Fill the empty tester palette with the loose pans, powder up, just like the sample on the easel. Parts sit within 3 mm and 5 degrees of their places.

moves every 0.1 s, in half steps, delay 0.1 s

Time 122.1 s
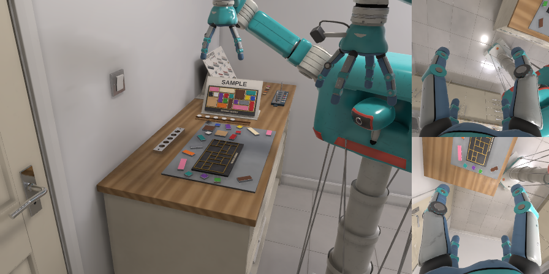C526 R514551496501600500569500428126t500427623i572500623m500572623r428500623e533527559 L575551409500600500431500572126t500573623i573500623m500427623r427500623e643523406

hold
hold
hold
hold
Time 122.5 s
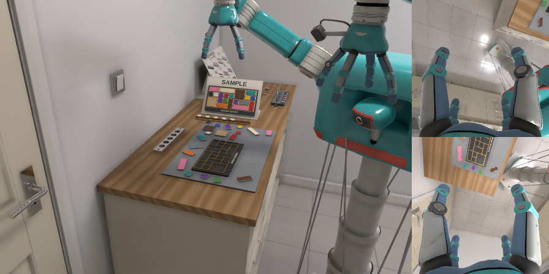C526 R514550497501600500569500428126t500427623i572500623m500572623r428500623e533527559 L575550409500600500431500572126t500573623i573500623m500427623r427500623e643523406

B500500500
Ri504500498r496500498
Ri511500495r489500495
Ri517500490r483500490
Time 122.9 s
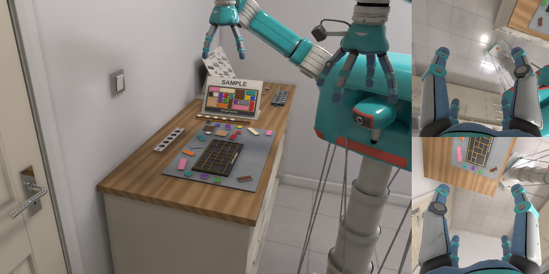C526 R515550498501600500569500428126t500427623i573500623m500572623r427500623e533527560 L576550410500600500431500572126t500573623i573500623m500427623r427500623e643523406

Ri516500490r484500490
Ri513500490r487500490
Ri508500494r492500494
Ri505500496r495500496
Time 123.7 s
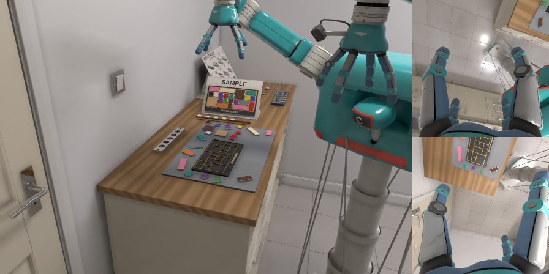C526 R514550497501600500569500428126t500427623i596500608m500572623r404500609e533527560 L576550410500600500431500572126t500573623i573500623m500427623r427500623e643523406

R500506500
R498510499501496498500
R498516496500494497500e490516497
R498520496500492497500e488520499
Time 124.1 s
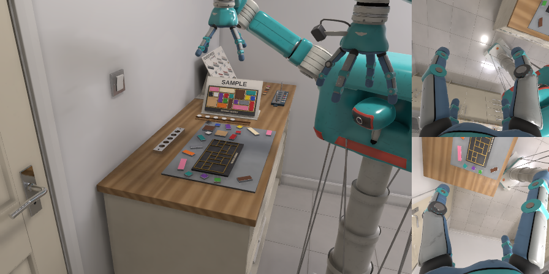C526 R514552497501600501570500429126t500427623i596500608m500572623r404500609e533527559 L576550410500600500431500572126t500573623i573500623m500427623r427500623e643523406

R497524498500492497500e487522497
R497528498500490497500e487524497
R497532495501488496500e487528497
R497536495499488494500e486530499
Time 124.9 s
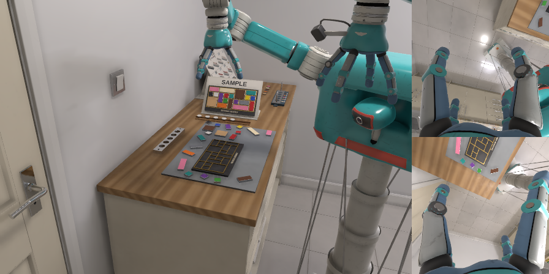C526 R512567495508600501581494441126t500427623i596500608m500572623r404500609e526539559 L576550410500600500431500572126t500573623i573500623m500427623r427500623e643523406

R495552503496486492500e487548510
R496554505496484492500e487550510
R495556509495486493500e489554514
R497558513495486493500e490556515
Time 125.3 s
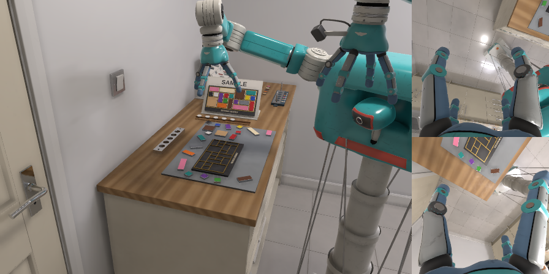C526 R511578495513599499586488450126t500427623i596500608m500572623r404500609e523549560 L576550410500600500431500572126t500573623i573500623m500427623r427500623e643523406

R498558516492486494500e494558523
R498560519492486494500e495558522
R497560523492488494500e499558524
R497558526492490494500e502558530
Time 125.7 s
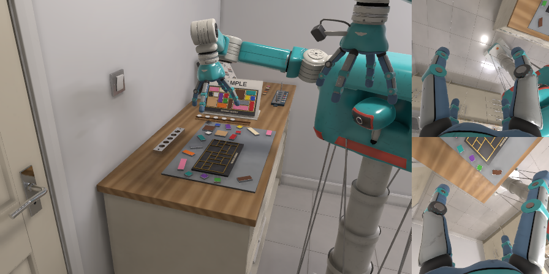C526 R510591498518598496590482461126t500427623i596500608m500572623r404500609e522562565 L576550410500600500431500572126t500573623i573500623m500427623r427500623e643523406

R496558530492490497500e508556535 Le500498500
R498556534492492497500e511556537
R499554540492492497500e515556540
R499552543491494498500e518548542
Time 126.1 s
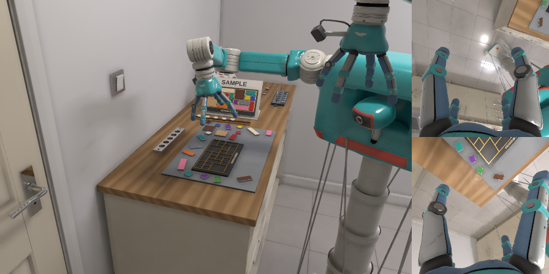C526 R509604504522597492592477469126t500427623i596500608m500572623r404500609e524574572 L576550410500600500431500572126t500573623i573500623m500427623r427500623e643523406

R498550547493494499500e522546546
R499546550493496502500e527544549
R501546554493496502500e528538548
R501542557496496502500e532532550
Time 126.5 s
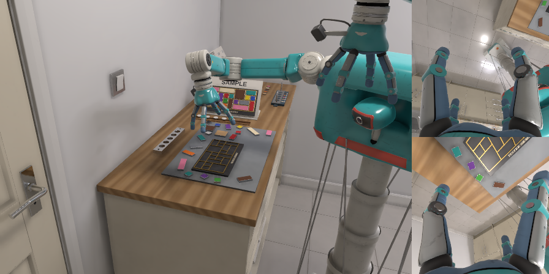C526 R509616513522597487593475474126t500427623i596500608m500572623r404500609e528584582 L576550410500600500431500572126t500573623i573500623m500427623r427500623e643523406

R499538560498498503500e534530550
R500534561498498506500e536526548
R500530564499498507500e537520547
R502526565501500506500e540514549
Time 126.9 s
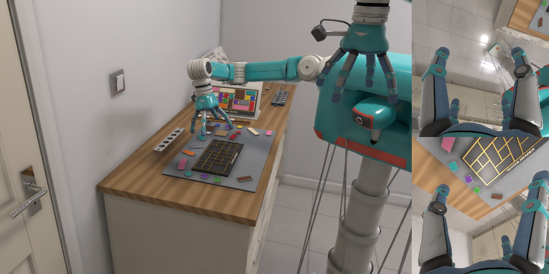C526 R509624525520597485594477477126t500427623i596500608m500572623r404500609e536591592 L576550410500600500431500572126t500573623i573500623m500427623r427500623e643523406

R503522564502500507500e540510547
R503518564504500508500e539506544
R503514564504498508500e537502540
R505510565504498508500
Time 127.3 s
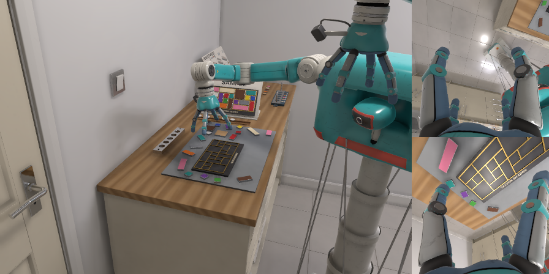C526 R509630539515598486596482477126t500427623i596500608m500572623r404500609e544593602 L576550410500600500431500572126t500573623i573500623m500427623r427500623e643523406

R506508561505498509500
R505504558507498508500
R505502555507498508500
R505500552507498508500e532484530
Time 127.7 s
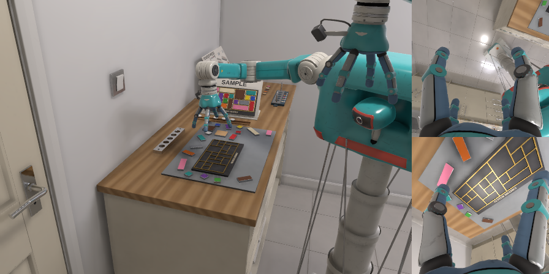C526 R510632552509599489597488478126t500427623i596500608m500572623r404500609e553592610 L576550410500600500431500572126t500573623i573500623m500427623r427500623e643523406

R506498548508498506500e527480527
R505494542508498506500e524484521
R504494537508498506500e520490516
R504494534506500505500e520488516
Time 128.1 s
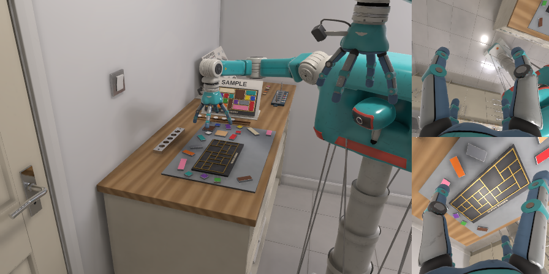C526 R510632561505600494598494479126t500427623i596500608m500572623r404500609e559589616 L576550410500600500431500572126t500573623i573500623m500427623r427500623e643523406

R505494529505500504500e517488514
R503494525505498504500e514490511
R502494520505498504500e511492509
R502496514e508494506
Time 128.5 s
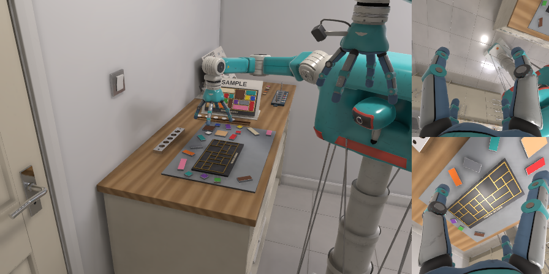C526 R511631568501600498598499480126t500427623i596500608m500572623r404500609e563587619 L576550410500600500431500572126t500573623i573500623m500427623r427500623e643523406

R503496510
hold
hold
hold
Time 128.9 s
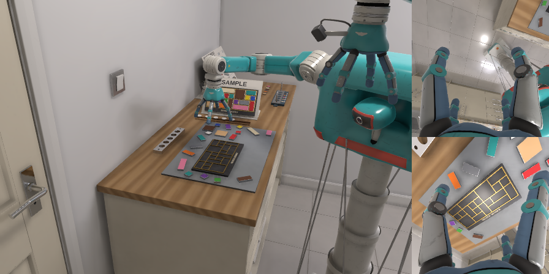C526 R511631570500600500598500481126t500427623i596500608m500572623r404500609e564586620 L576550410500600500431500572126t500573623i573500623m500427623r427500623e643523406

hold
hold
R502496501
hold
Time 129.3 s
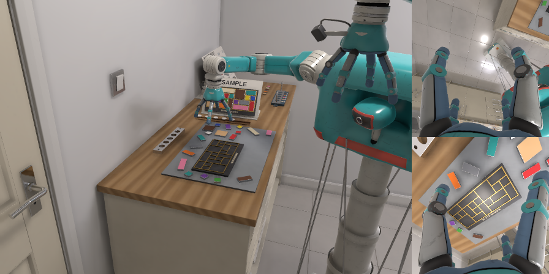C526 R511631570500600500598500481126t500427623i596500608m500572623r404500609e564586620 L576550410500600500431500572126t500573623i573500623m500427623r427500623e643523406

hold
hold
R500502510503500500500t500509500m500492500
R498508522504500501500t500512500m500488500
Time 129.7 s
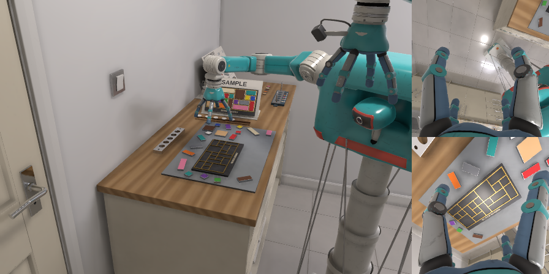C526 R511631570500600500598500481126t500427623i596500608m500572623r404500609e564586620 L576550410500600500431500572126t500573623i573500623m500427623r427500623e643523406

R499516537t500511500m500489500
R498524552500502500500t500508499m500490499
R496532566500504500500t500506500m500490500
R496536573t500505500m500489500
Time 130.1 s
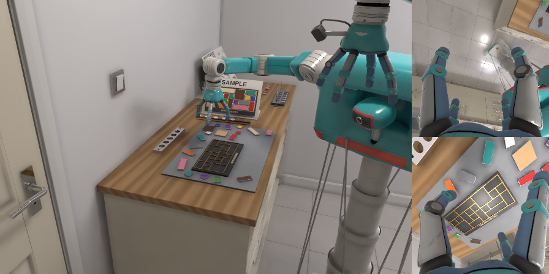C526 R511634578500600501598500480104t500441623i596500608m500559624r404500609e568588621 L576550410500600500431500572126t500573623i573500623m500427623r427500623e643523406

R496536576500502500500t500506500m500488500
R495536575500502500500t500507500m500489500
R495536577502504501500t500507500m500489500
R495536575502504501500t500508500m500495500
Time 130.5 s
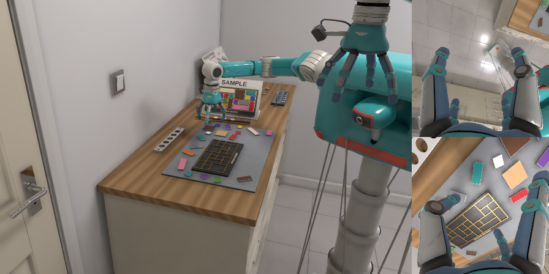C526 R510642593501600501598500478083t500449623i596500608m500545623r404500609e575591624 L576550410500600500431500572126t500573623i573500623m500427623r427500623e643523406

R495536575t500508500m500495500
R495536575500502500500t500507500
R496536576500504500500
R495536575
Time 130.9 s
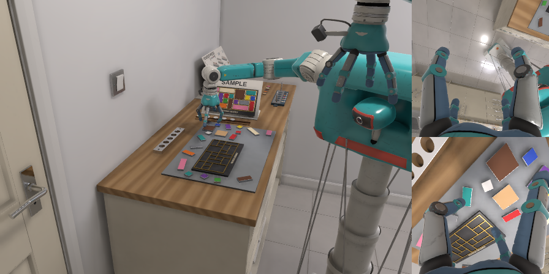C526 R508650609500600501597500476067t500458623i596500608m500539623r404500609e579593625 L576550410500600500431500572126t500573623i573500623m500427623r427500623e643523406

R496536573502502501500t500507499i499500501m500489498r501500501
R496534573502502501500t500503500i499500500m500499500r499500500
R496528563500504500500
R498520552i501500499
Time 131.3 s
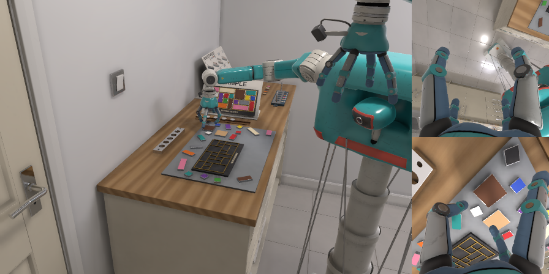C526 R507658624500600501597500474056t500463623i596500609m500533623r404500609e579595624 L576550410500600500431500572126t500573623i573500623m500427623r427500623e643523406

R497514536i502500498
R498512522i502500498
Ri503500497r498500498
hold
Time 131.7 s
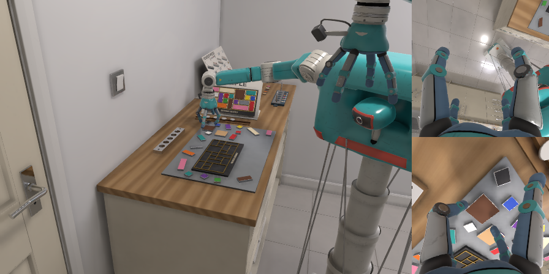C526 R506663634500600501596500473060t500463623i593500611m500536623r405500610e577596623 L576550410500600500431500572126t500573623i573500623m500427623r427500623e643523406

Ri503500497
hold
R502502501
R508514499500502500500
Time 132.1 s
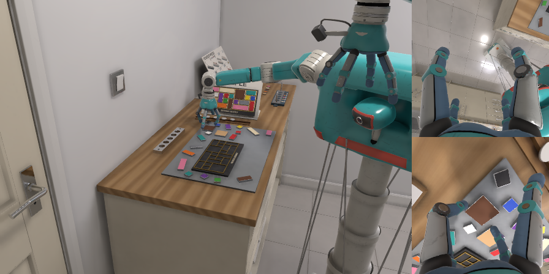C526 R506663634500600501596500473060t500463623i593500612m500536623r405500610e577596623 L576550410500600500431500572126t500573623i573500623m500427623r427500623e643523406

R512526497
R510524497
R504516498
R502510501
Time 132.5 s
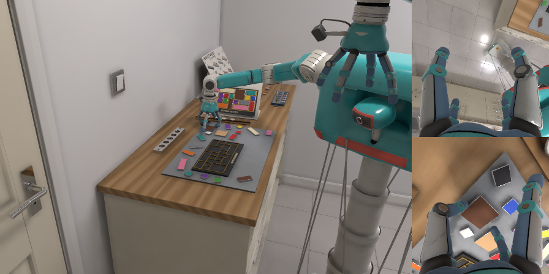C526 R508667634500600501596500472060t500463623i592500612m500536623r405500610e578598623 L576550410500600500431500572126t500573623i573500623m500427623r427500623e643523406

R502504501
hold
Rt500504500m500495500r499500499
Rt500505500
